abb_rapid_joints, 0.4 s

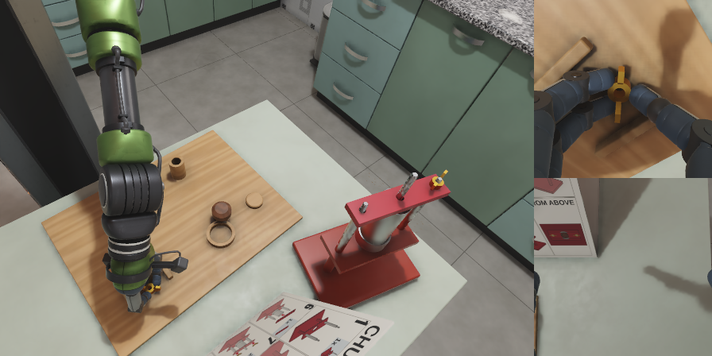R joints 36 0 97 51 -91 50, 525 -387 229, 57 -5 -82, -9 -100 1, 126, tips 0 -75 146, 12 74 147, -12 74 147. L joints -36 16 48 25 -27 144, 471 -88 25, 0 0 -100, 60 -80 0, 10, tips 0 13 146, 12 -15 147, -12 -12 147. Torso joints 822. Base. Camera 738 -138 677, -34 49 -80, 76 65 8
T_ROB_R: MoveAbsJ [35.7,0.0,96.9,50.7,-91.5,50.0], vmax, fine, tool0;
T_ROB_R: g_MoveTo 126.1;
T_ROB_R: Set_thumb [0.0,-74.9,145.6];
T_ROB_R: Set_index [11.5,73.7,146.7];
T_ROB_R: Set_middle [-11.5,73.6,146.7];
T_ROB_L: MoveAbsJ [-35.9,15.7,48.1,25.1,-27.2,143.8], vmax, fine, tool0;
T_ROB_L: g_MoveTo 9.7;
T_ROB_L: Set_thumb [0.0,13.4,145.8];
T_ROB_L: Set_index [11.5,-14.8,147.0];
T_ROB_L: Set_middle [-11.5,-12.0,147.0];
Set_torso [822.1];
Set_base [0.0,0.0,0.0];

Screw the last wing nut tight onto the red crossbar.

T_ROB_R: MoveAbsJ [35.7,0.0,97.0,50.7,-91.5,50.1], vmax, fine, tool0;
T_ROB_L: MoveAbsJ [-35.8,15.5,48.4,25.0,-27.4,143.9], vmax, fine, tool0;
T_ROB_L: g_MoveTo 0.0;
T_ROB_L: Set_thumb [0.0,2.1,141.7];
T_ROB_L: Set_index [11.5,-6.9,143.8];
T_ROB_L: Set_middle [-11.5,-6.3,144.6];
Set_base [-0.1,0.0,0.0];
